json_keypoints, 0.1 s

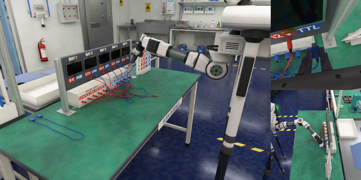R 906 -314 169, 50 -5 -86, -7 -100 2, 19. Base. Camera 165 1074 587, 42 -82 -39, -89 -46 -1
{"arm": {"points": [845.3, -307.4, 272.4, 906.9, -294.2, 168.4, 904.2, -332.9, 169.2]}, "base": [0.0, 0.0, 0.000]}

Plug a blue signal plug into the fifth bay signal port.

{"arm": {"points": [851.5, -308.5, 272.3, 912.8, -299.3, 168.5, 911.0, -328.9, 169.1]}}
